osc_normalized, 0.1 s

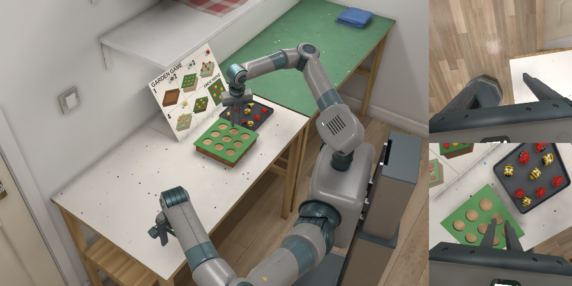R 537 -321 95, 0 0 -100, -83 -55 0, 23. L 446 411 172, 0 0 -100, 97 -24 0, 128. Base. Camera 26 1073 1390, 29 -66 -69, -92 -39 -2

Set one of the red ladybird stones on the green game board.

[-0.011, -0.036, -0.001, 0.002, 0.001, 0.014, 0.57, 0.000, 0.000, 0.000, 0.000, 0.000, 0.000, -1.00, 0.000, 0.000, 0.000]
